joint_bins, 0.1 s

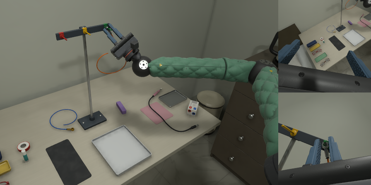R joints 122 99 -123 113 -55 -46 -91, 699 -741 1260, 78 -26 57, -59 -61 53, 19. L joints 76 25 -27 111 -95 90 -16, 709 31 1410, 34 -78 -52, -92 -17 -36, 110. Torso joints 632. Camera 399 130 1616, 14 -79 -59, -98 -21 5

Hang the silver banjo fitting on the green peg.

128 128 128 128 128 128 128 83 128 128 128 128 128 128 128 255 128
